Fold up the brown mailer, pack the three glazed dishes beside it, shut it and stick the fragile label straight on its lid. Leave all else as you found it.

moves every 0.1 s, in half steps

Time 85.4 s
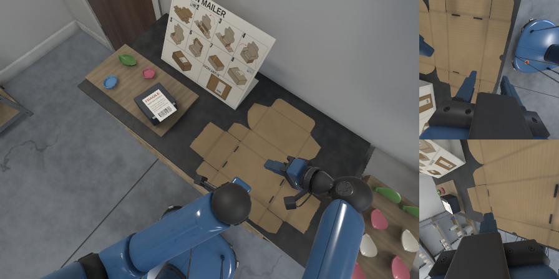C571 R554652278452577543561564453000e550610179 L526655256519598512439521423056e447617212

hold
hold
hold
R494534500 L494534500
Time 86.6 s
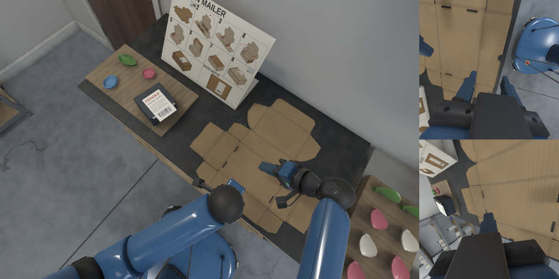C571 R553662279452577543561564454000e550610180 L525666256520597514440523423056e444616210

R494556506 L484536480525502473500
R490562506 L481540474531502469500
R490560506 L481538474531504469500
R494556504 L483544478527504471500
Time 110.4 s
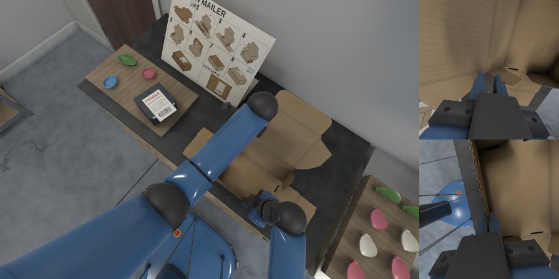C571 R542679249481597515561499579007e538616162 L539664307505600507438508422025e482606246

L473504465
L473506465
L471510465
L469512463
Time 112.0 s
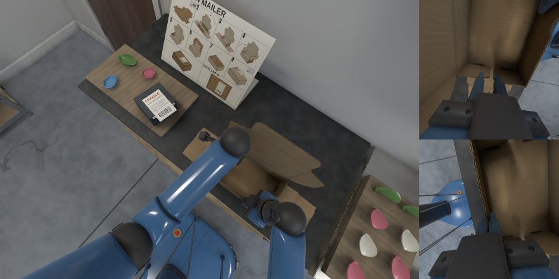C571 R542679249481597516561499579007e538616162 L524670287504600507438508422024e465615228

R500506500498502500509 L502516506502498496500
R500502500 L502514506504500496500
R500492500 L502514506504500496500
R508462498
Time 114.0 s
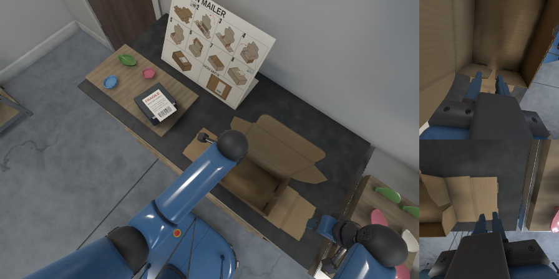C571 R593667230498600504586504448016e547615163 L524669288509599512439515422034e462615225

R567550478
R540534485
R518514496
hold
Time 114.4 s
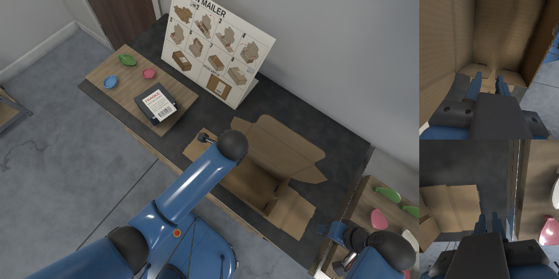C571 R602674226497600504585504447016e551614165 L524669288508599512439514422034e462615225

hold
hold
hold
hold
R500504504
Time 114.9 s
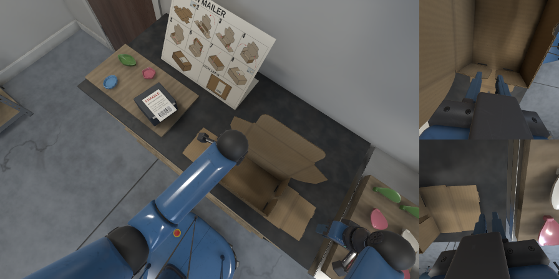C571 R602674226498600504585504447016e551614165 L524669288508599512439515422034e463615225

R500504506
hold
hold
hold
R500516504500500500484 L500518502498500502497
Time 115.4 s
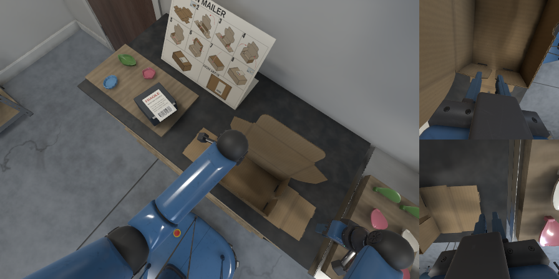C571 R602674226498600504585504447016e551614165 L524669288508599512439515422034e463615225

R500530506 L500520500
R498532508500498500500
R498532508
R498532506498498500500 L500518500
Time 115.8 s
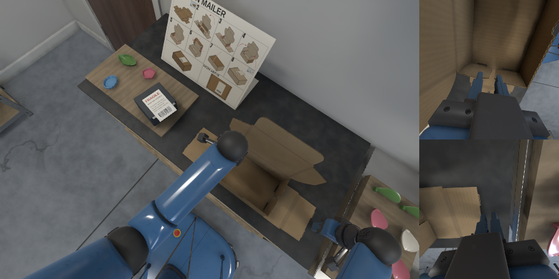C571 R602681227498600504585504448004e551614165 L524669288508599512438515423029e462616225

R498530506
R496522508 L498518500
R494512510
R492506512 L496518502
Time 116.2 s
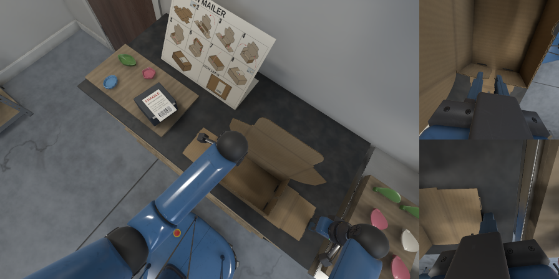C571 R601685228498600503586503448000e551613166 L524669288508599512438515423029e462616225

R488504514502500500500
R488500514514500498500 L496518502
R494496510524502497500
R494492508532504503500
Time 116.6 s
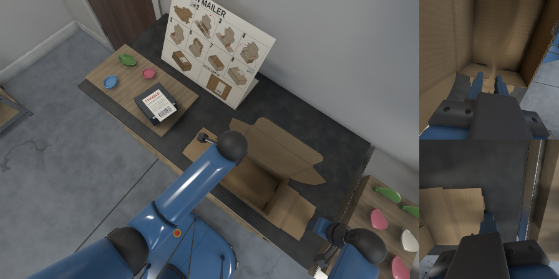C571 R599685229500599512585506448000e548615162 L524669288508599512438515423029e462616225

R494488506538506511500
R494488506540514521500
R494486508537518529500
R492484508531516533500
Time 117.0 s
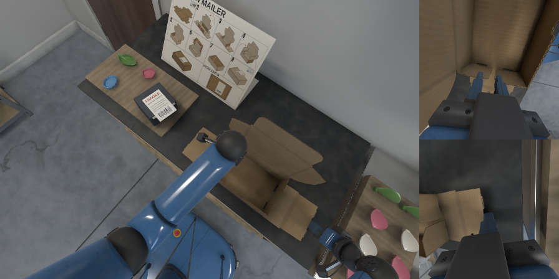C571 R598682230489591540577533446000e545616155 L524669288508599512438515423029e462616225

R490480508523510535500
R486472516515492536500
R479462524511476536500
R473452525511478532500
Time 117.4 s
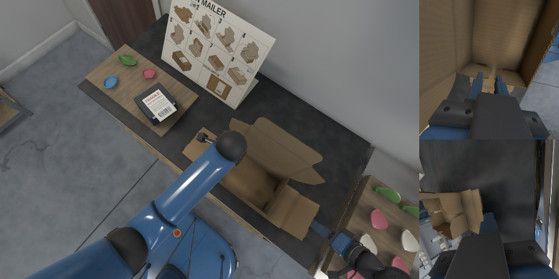C571 R595675233464579550566559455000e552615159 L524669288508599512438515423029e462616225

R473452523511488528500
R484470514506494518500
hold
hold
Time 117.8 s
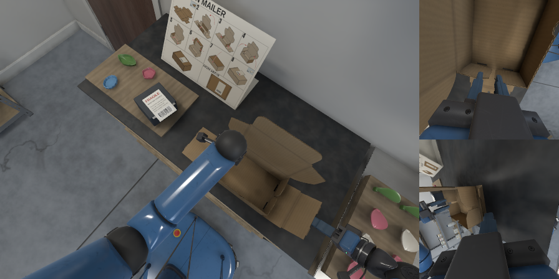C571 R592669235451570551560570462000e555614161 L523669288508599512438515423029e462616225

hold
R498498506502500504540
R494496508504500506540
R492496510506500508540
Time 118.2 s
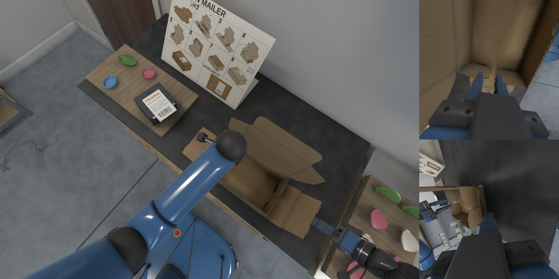C571 R591668236449568553558572463000e556614161 L523669288508599512438515423029e462616225

R490494512506500508540
R473484523504498506540
R455474535502498504532
R447472541502500500500
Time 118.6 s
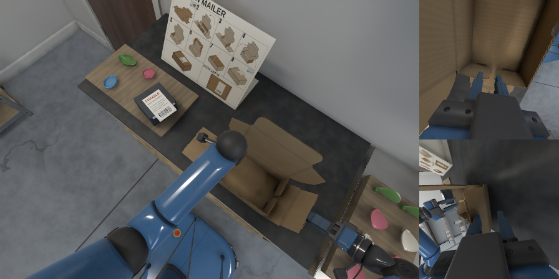C571 R587665239446564555555576465037e554614161 L524669288508599512438515423029e462616225

R447476543502502498500
R449482545502502496500
R449492545502502494500
R453504545500504488500
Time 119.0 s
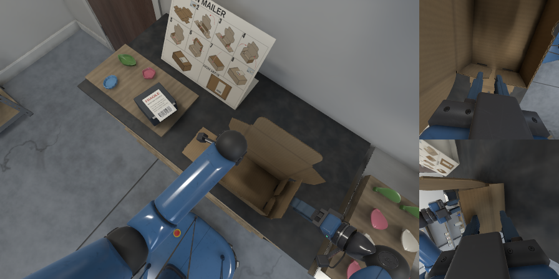C571 R575660248448565556557575466048e548615160 L524669288508599512438515423029e462616225

R457512543494506480500
R467520537491510466500
R477524531487512456500
R489524524487512452500
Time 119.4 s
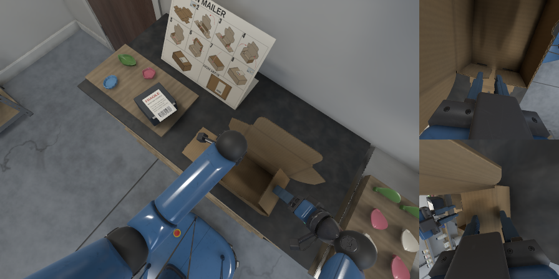C571 R566664257471579554571556457048e542616157 L524669288508599512438515423029e462616225

R500526518489512450500
R506528514491514450500
R508532510491514452500
R508540510493512460500
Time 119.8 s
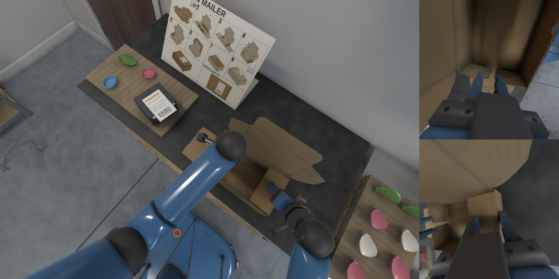C571 R566669259508587549581523446048e538617155 L523669288508599512438515423029e462616225

R506546512495510468500
R504548510497508470500
R502546508497506474500
R500530506496504486500
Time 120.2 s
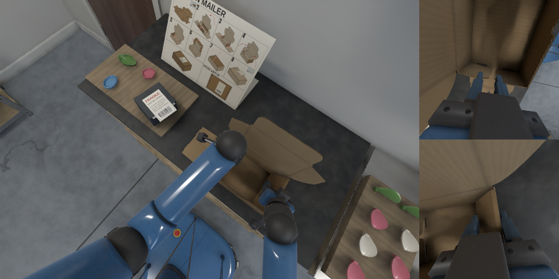C571 R567678261532583545580502440050e537616157 L523669288508599512438515423029e462616225

R500516506498502496500
R500510506
R498508506500500502497
hold
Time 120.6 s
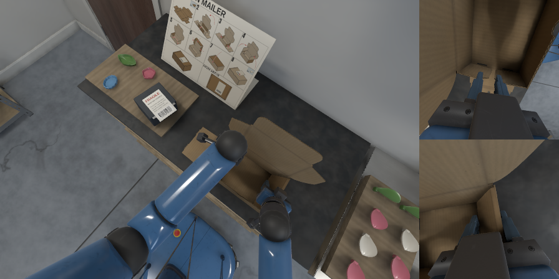C571 R567679261534583545580500440050e537616157 L524669288508599512439515423029e462616225

R500506504500500502490
R506506500
R508508498498500502490 L498518500
R512508496498500500490
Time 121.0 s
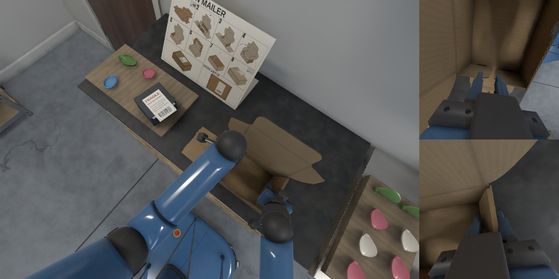C571 R568680260534583545580500440037e537616157 L524669288508599512439515423029e462616225

R510506496500500500490
R512506494500502500468
R516506492498502500500
R516506490
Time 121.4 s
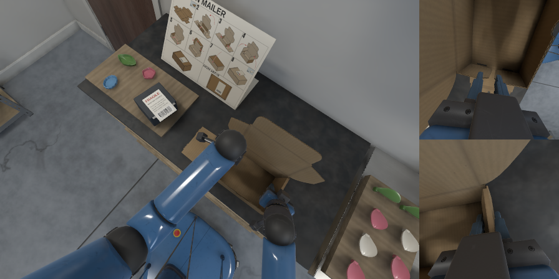C571 R569680260532583546580502440026e537616155 L523669288509599512438515423029e462615225

R516506492
R512506494
R512506494
hold
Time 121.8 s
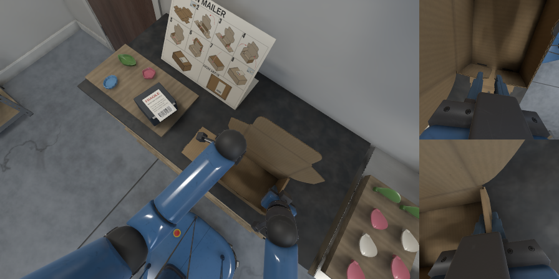C571 R570680259532583546580502440015e537617155 L523669288508599512438515423029e462616225

hold
hold
R510504494
R512504494
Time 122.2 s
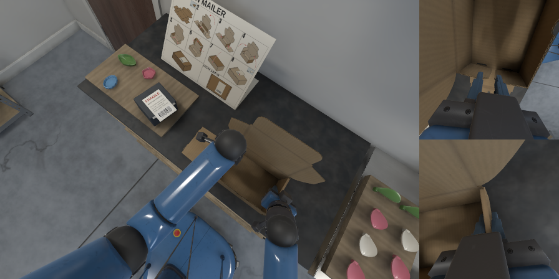C571 R570679259533583546580501440014e537617155 L523669288508599512438515423029e462616225

hold
hold
R508502496
hold
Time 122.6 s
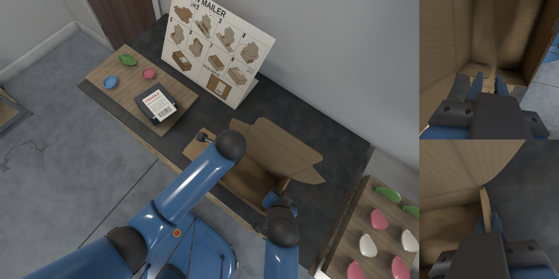C571 R571679258534583545580500440013e537617155 L523669288508599512438515423029e462616225

hold
hold
R506510496498500502506
R506516496
R506524496
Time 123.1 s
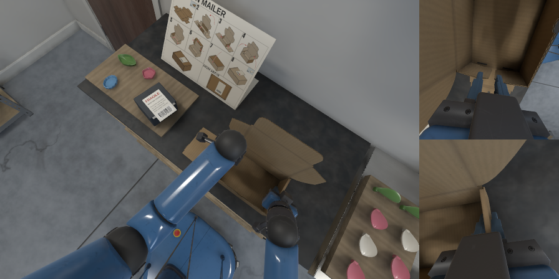C571 R571680258534583545580500440013e537616155 L523669288509599512438515423029e462615225

R506532496
R508534498
R508532498500500500506
R508534498
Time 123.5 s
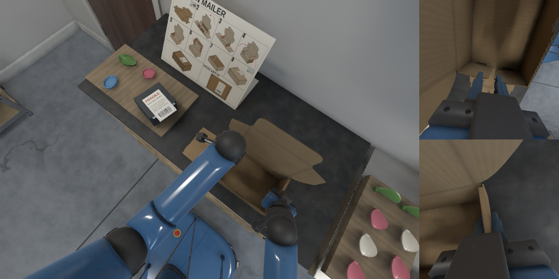C571 R571682258533583544580500440014e537616156 L523669288509599513438515423028e462615225

R508534498
R508534498
hold
hold
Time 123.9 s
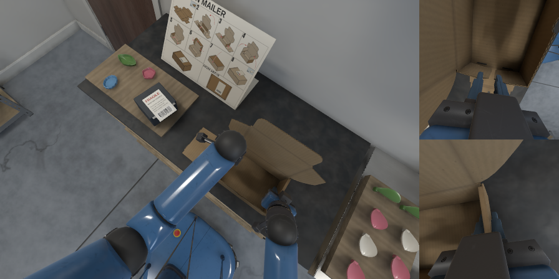C571 R571682258532584544580500440014e538616156 L523669288509599513438515423028e462615225

hold
R506524500502500498490 L498496498492498504520
R504518502 L494474496490496506500
R502510504 L496456496492496506500
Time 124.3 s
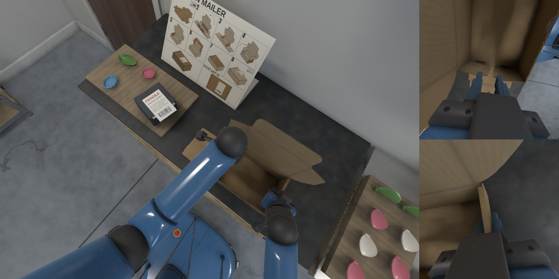C571 R571682258532584543580500441014e537617156 L522665287506599508439510421031e463616226

R502504504 L494452498492494504500
R510502498504502498500 L486474506486474498500
R520502490 L478498513480454494500
R526502485 L476506515478446491500
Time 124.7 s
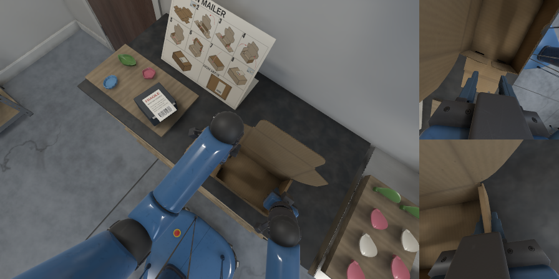C571 R573682257533584544580500440013e537617155 L519661288507600500456503410048e464615229

R526504483 L476506515478444491500
R526504481 L478506513478444489500
R529504479 L478506513478444489500
R529504479 L478506515478444491500
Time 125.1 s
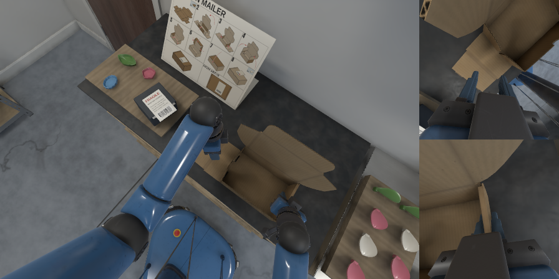C571 R579682253533584544580500440013e537617152 L513662292519597487503486401048e462615231

R527504479 L478504517480444492500
R526504481 L478506517480444492500
R526504481 L478506515478444489500
R526504481 L480508518478444489500
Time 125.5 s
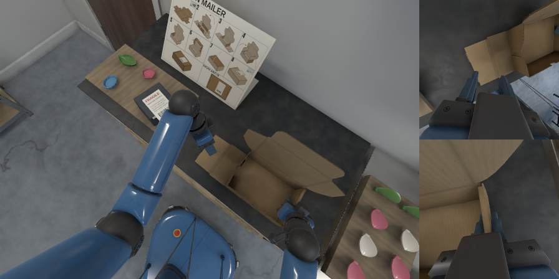C571 R584682249533584544580500440013e537617150 L508663296533593482542468415048e459615232

R528504481 L480512520478446491500
R528504481504500500500 L482526520480448492500
R524502481506500504500 L486542518482452492500
R518502486512498510500 L494560512490470496500
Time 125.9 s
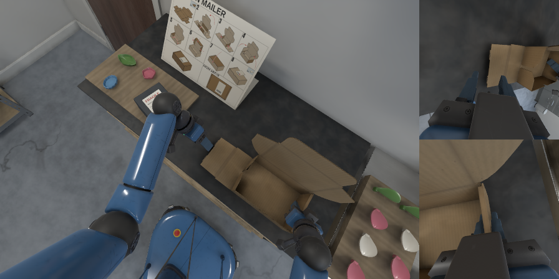C571 R589682245530584546580504440013e536617148 L504671300546587484567454442048e456615232

R512500492518498516500 L500568506498490500500
R508500496514500512500 L502544502500498500500
R504502498 L502514502
hold
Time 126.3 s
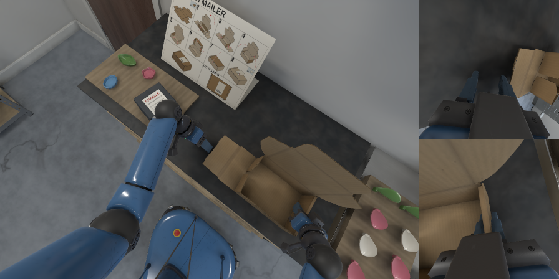C571 R590682244524583551579514440013e536617147 L504678300546587484568453444048e456615234

hold
L508508492
L516514486
L520508484
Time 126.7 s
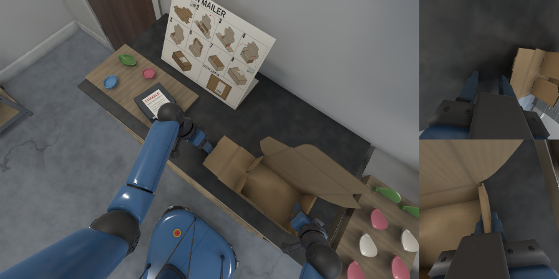C571 R590682244524583551579514440013e536617147 L507680299546587484568454444048e457615233

L522498485498500498500
R502504500498500496500 L522488487490502488500
R498506502496498492500 L522482485481504478500
R496506504496498490500 L524478485477504473500
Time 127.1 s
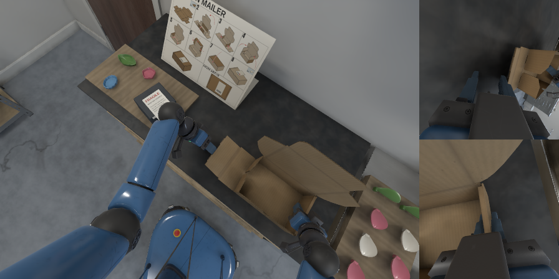C571 R590682244528584547579508440013e536617148 L511677296555580476562441448048e457614234

R496508504498498490500 L526474483479504473500
R498510504498498490500 L526468483482504480500
R498510504498498490500 L528462481484502484500
R498510502 L535460475490500488500
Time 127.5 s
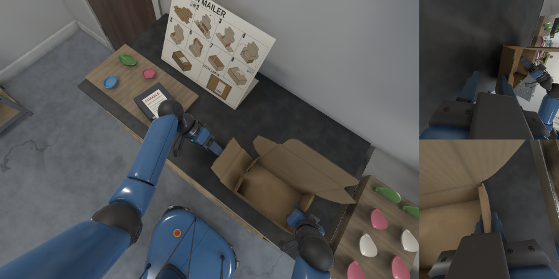C571 R590682244532584543580500440013e536617149 L517669291566567465551426455048e458614237

L541462469494500494500
L545466465496500496500
L549470465500500496500
L551474463
